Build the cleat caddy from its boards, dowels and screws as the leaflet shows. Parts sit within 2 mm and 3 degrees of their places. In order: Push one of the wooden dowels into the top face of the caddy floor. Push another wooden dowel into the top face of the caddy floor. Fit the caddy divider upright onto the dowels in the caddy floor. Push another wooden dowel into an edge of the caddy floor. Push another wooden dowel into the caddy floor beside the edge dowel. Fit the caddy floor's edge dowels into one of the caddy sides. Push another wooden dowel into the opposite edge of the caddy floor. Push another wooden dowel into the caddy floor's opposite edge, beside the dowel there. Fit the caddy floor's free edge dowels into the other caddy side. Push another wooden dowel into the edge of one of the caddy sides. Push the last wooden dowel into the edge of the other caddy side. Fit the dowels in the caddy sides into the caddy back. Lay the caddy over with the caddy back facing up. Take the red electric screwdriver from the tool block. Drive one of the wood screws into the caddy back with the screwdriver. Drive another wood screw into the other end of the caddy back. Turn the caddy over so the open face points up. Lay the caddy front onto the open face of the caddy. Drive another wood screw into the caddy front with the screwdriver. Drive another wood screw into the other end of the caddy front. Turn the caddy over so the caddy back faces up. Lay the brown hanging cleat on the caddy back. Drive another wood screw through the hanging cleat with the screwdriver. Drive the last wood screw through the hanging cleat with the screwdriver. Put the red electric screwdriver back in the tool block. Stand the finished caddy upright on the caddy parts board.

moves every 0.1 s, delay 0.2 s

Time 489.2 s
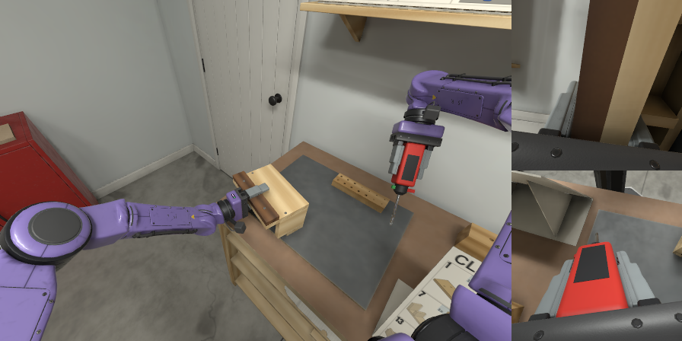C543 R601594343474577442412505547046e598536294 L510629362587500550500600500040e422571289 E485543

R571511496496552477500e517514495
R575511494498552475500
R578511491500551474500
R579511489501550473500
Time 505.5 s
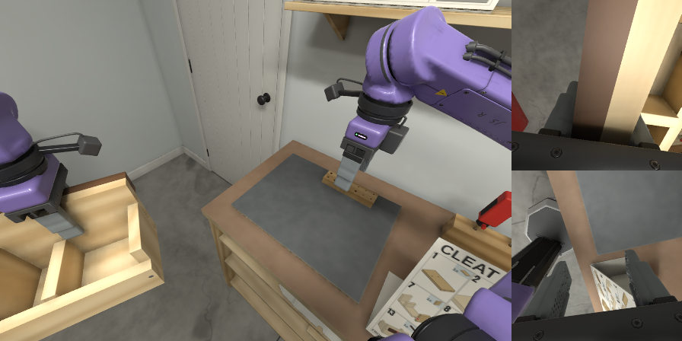C543 R548573322500600500571500570064e617550284 L418584303499600501543501410040e374552236 E485543

B500500482
B500500483
B500500483
B500500484
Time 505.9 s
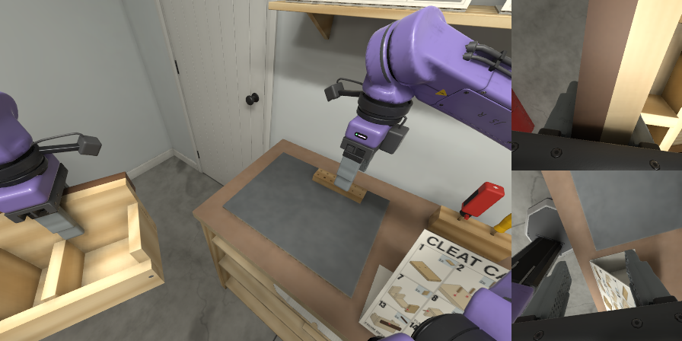C543 R548573322500600500571500570064e617550284 L418584303499600501543501410040e374552236 E485543

B500500484
B500500486
B500500487
B500500490
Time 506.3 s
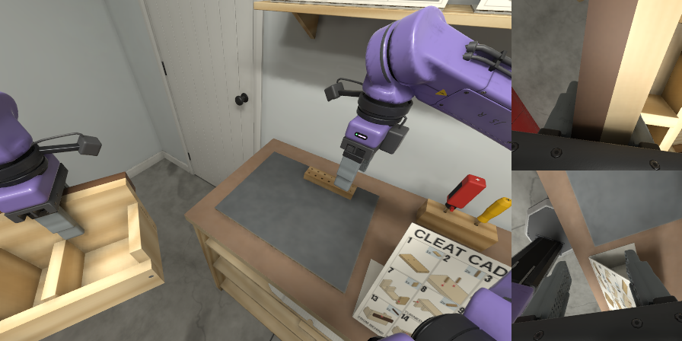C543 R548573322500600500571500570064e617550284 L418584303499600501543501410040e374552236 E485543

B500500492
B500500494
B500500495
hold
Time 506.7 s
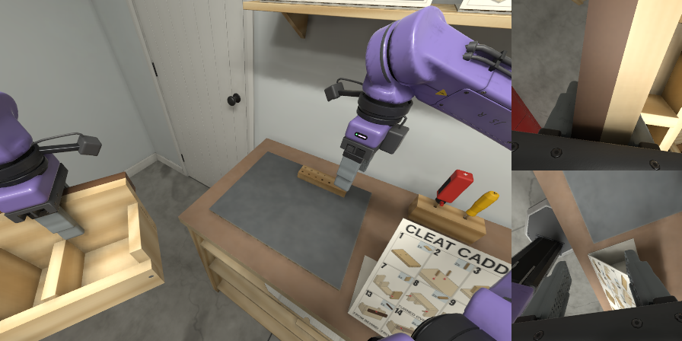C543 R548573322500600500571500570064e616550284 L418584303499600501543501410040e374552236 E485543

B500500499
B500500497
B500500494
B500500491
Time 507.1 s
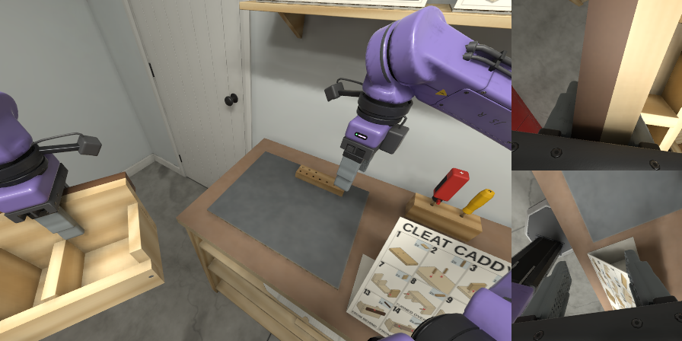C543 R548573322500600500571500570064e616550284 L418584303499600501543501410040e374552236 E485543

B500500489
B500500487
B500500485
B500500484
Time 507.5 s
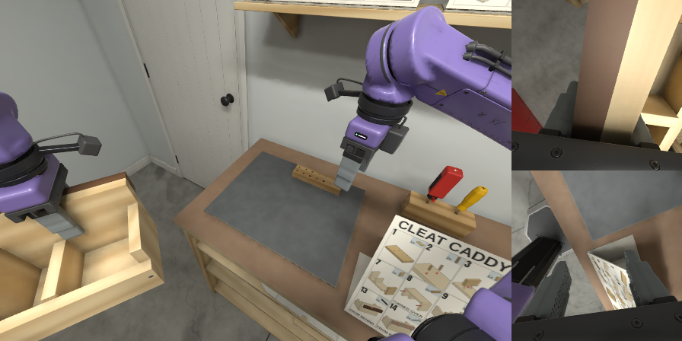C543 R548573322500600500571500570064e617550284 L418584303499600501543501410040e374552236 E485543

B500500483
B500500483
B500500482
B500500483
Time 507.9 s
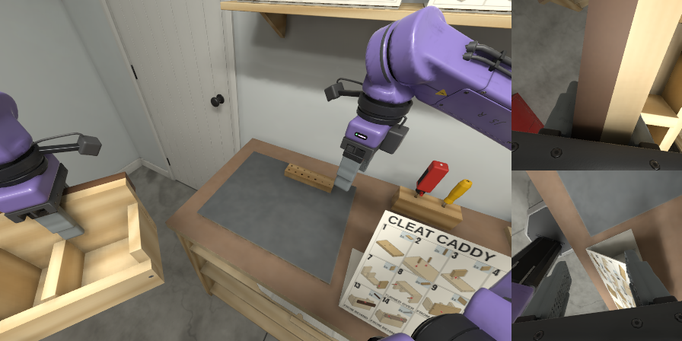C543 R548573322500600500571500570064e617550284 L418584303499600501543501410040e374552236 E485543

B500500483
B500500485
B500500486
B500500488
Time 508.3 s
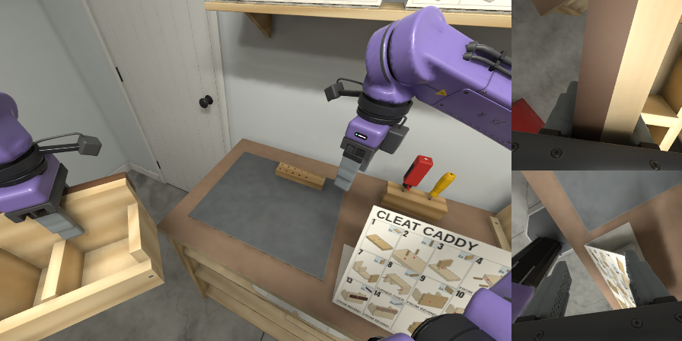C543 R548573322500600500571500570064e617550284 L418584303499600501543501410040e374552236 E485543

B500500490
B500500493
B500500496
hold
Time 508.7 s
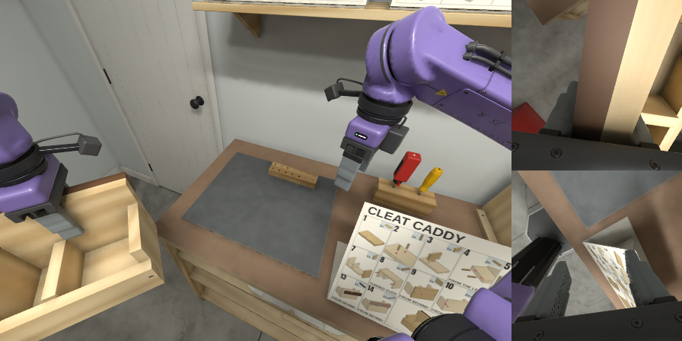C543 R548573322500600500571500570064e616550284 L418584303499600501543501410040e374552236 E485543

B500500498
B500500497
B500500494
B500500491
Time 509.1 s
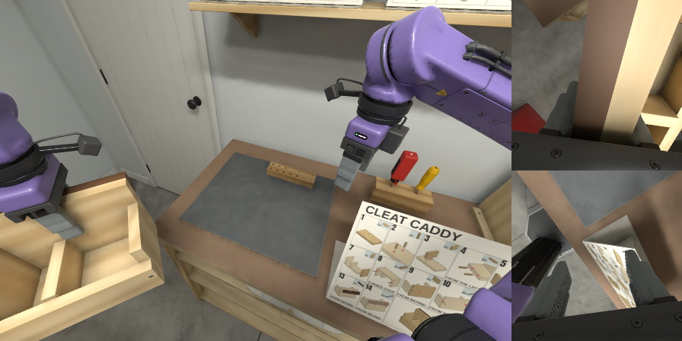C543 R548573322500600500571500570064e617550284 L418584303499600501543501410040e374552236 E485543

B500500488
B500500487
B500500485
B500500484
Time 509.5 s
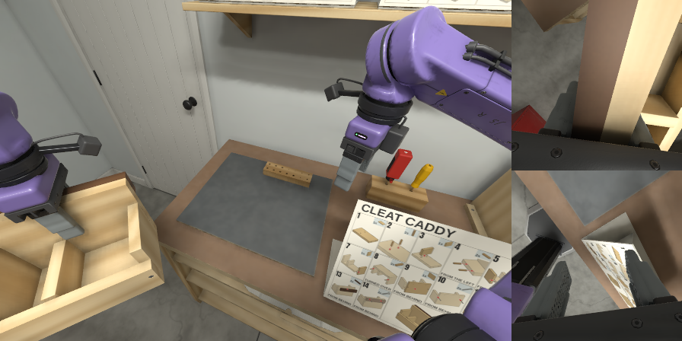C543 R548573322500600500571500570064e617550284 L418584303499600501543501410040e374552236 E485543

B500500483
B500500483
B500500482
B500500482
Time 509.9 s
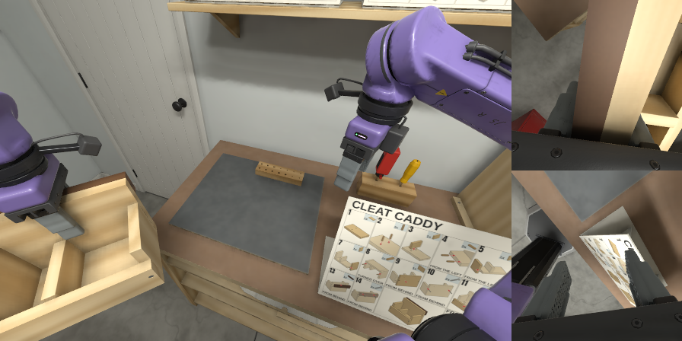C543 R548573322500600500571500570064e616550284 L418584303499600501543501410040e374552236 E485543

B500500483
B500500485
B500500487
B500500488
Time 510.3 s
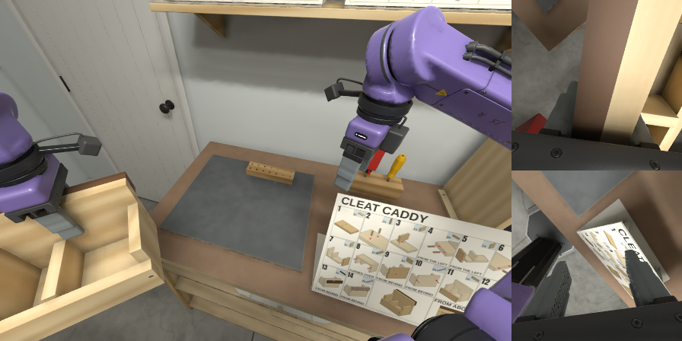C543 R548573322500600500571500570064e617550284 L418584303499600501543501410040e374552236 E485543

B500500490
B500500493
B500500495
hold
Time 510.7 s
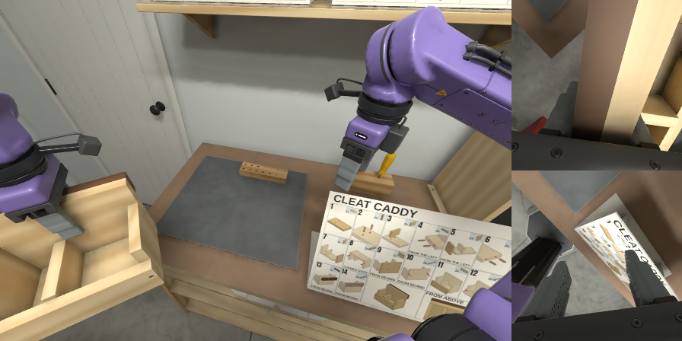C543 R548573322500600500571500570064e616550284 L418584303499600501543501410040e374552236 E485543

B500500498
B500500498
B500500495
B500500492
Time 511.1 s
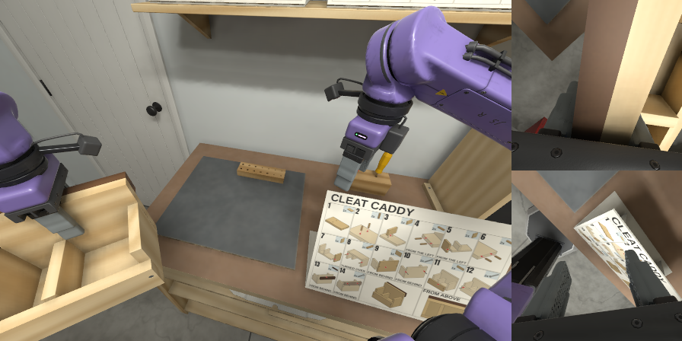C543 R548573322500600500571500570064e616550284 L418584303499600501543501410040e374552236 E485543

B500500489
B500500488
B500500486
B500500484
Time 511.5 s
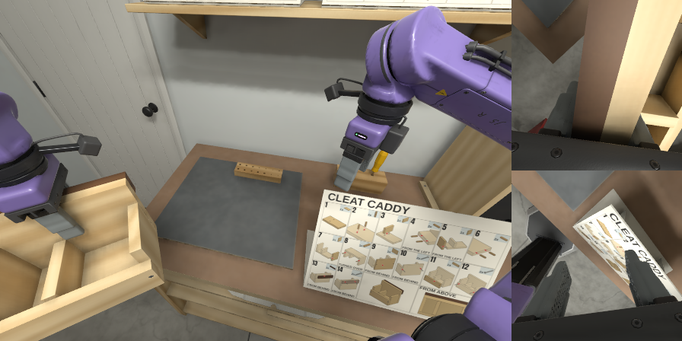C543 R548573322500600500571500570064e617550284 L418584303499600501543501410040e374552236 E485543

B500500483
B500500483
B500500483
B500500482
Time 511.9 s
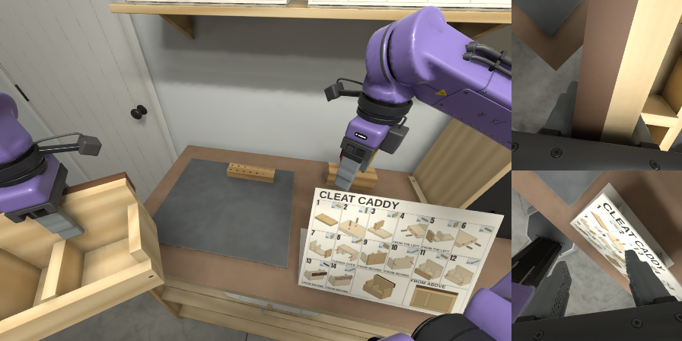C543 R548573322500600500571500570064e617550284 L418584303499600501543501410040e374552236 E485543

B500500482
B500500483
B500500485
B500500486
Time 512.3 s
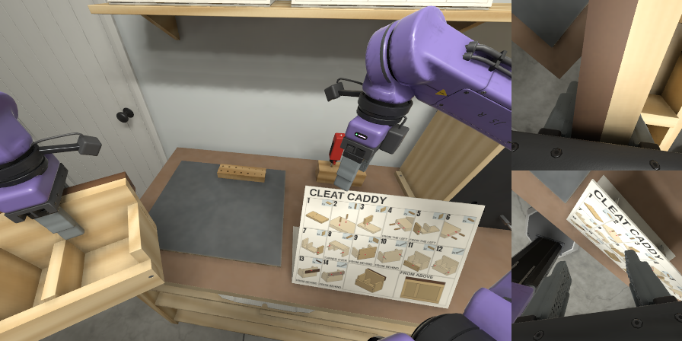C543 R548573322500600500571500570064e617550284 L418584303499600501543501410040e374552236 E485543

B500500488
B500500489
B500500492
B500500494
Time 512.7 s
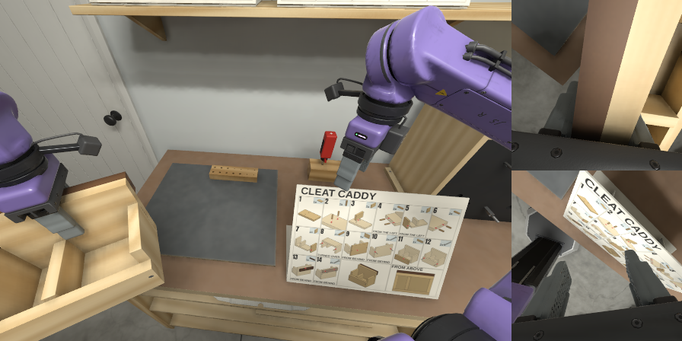C543 R548573322500600500571500570064e617550284 L418584303499600501543501410040e374552236 E485543

B500500497
B500500498
B500500497
B500500493
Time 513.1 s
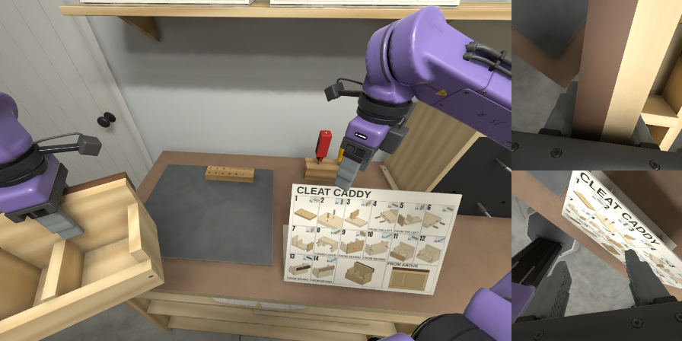C543 R548573322500600500571500570064e616550284 L418584303499600501543501410040e374552236 E485543

B500500489
B500500486
B500500485
B500500484
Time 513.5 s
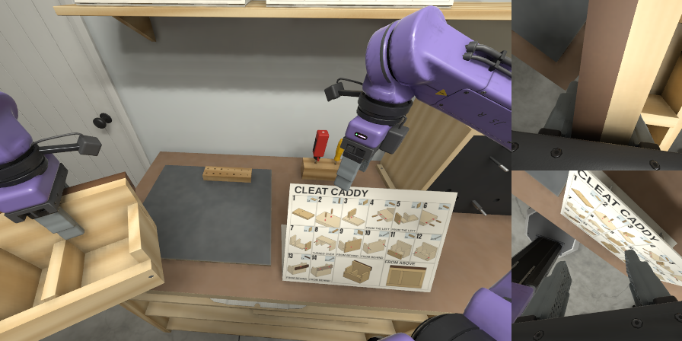C543 R548573322500600500571500570064e617550284 L418584303499600501543501410040e374552236 E485543

B500500485
B500500487
B500500490
B500500493
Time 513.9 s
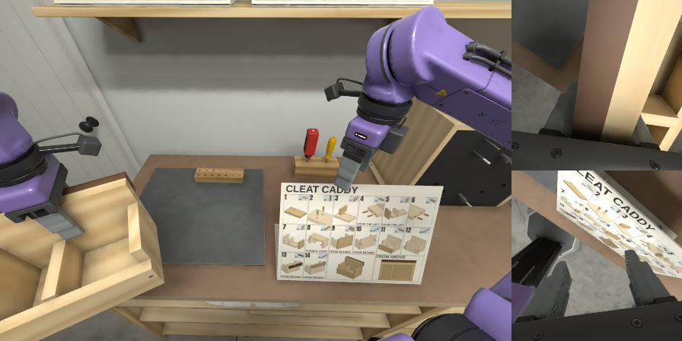C543 R548573322500600500571500570064e617550284 L418584303499600501543501410040e374552236 E485543

hold
hold
hold
L501499499500500500500
